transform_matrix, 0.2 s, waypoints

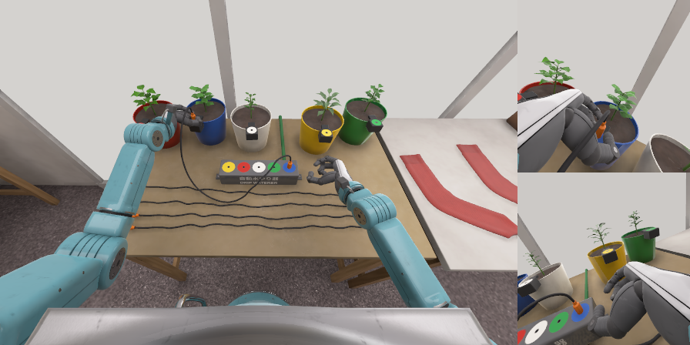R 507 -163 99, 46 74 -49, 84 -54 -1, 16, tips 17 25 106, 17 68 108, 6 43 74. L 682 208 166, 54 -68 -50, -78 -62 0, 16, tips 17 -26 107, 17 -69 108, 6 -44 76. Base. Head 0 54. Camera 135 0 592, 59 0 -81, 0 -100 0
right matrix: 0.270 0.845 0.462 0.507 0.410 -0.535 0.739 -0.163 0.871 -0.010 -0.490 0.099; gripper: 0.016; thumb: 0.017 0.025 0.106; index: 0.017 0.068 0.108; middle: 0.006 0.043 0.074
left matrix: 0.311 -0.784 0.537 0.682 -0.392 -0.621 -0.679 0.208 0.866 0.001 -0.500 0.166; gripper: 0.016; thumb: 0.017 -0.026 0.107; index: 0.017 -0.069 0.108; middle: 0.006 -0.044 0.076
base: 0.000 0.000 0.000
head: 0.000 0.941

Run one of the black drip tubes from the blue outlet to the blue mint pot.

right matrix: 0.270 0.845 0.462 0.507 0.410 -0.535 0.739 -0.164 0.871 -0.010 -0.490 0.099
left index: 0.017 -0.068 0.107; middle: 0.006 -0.044 0.077
